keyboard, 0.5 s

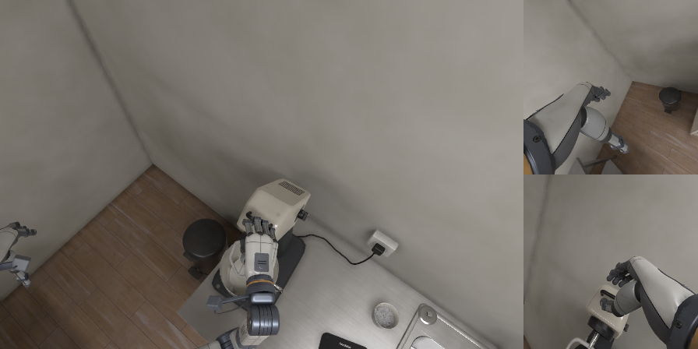R -35 837 299, -25 69 68, 20 -65 73, 37, tips 15 21 124, 21 73 125, 4 73 125, -12 75 122, -28 76 109. L -525 788 227, 0 100 0, 26 0 -97, 96, tips 15 12 123, 21 -106 124, 4 -106 125, -13 -107 122, -28 -104 102. Camera 2289, 1 87 49, 100 -1 0

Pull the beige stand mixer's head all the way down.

R> d28 f23 w14 i11 e6 j4 z2
